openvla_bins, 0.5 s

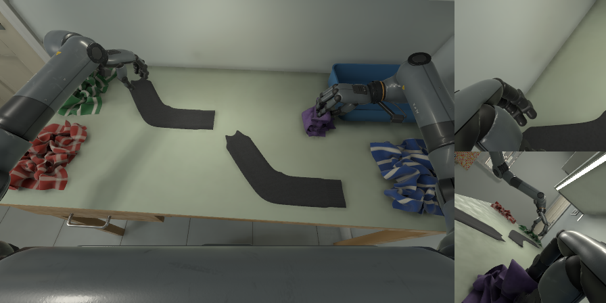R 303 -126 667, -53 37 76, -84 -32 -43, 6, tips 18 24 123, 23 46 123, 6 46 124, -13 48 121. L -307 -244 704, 6 43 90, -50 79 -34, 43, tips 17 -17 123, 26 -76 125, 6 -77 124, -15 -77 121. Base. Head 0 60. Camera 1371, 0 -50 -87

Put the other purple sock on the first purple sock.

128 128 128 128 128 128 129 126 101 134 131 164 134 128 157 131 126 148 128 128 128 128 128 128 128 116 128 128 128 128 128 128 128 128 128 128 128 128 128 128 128 128 128
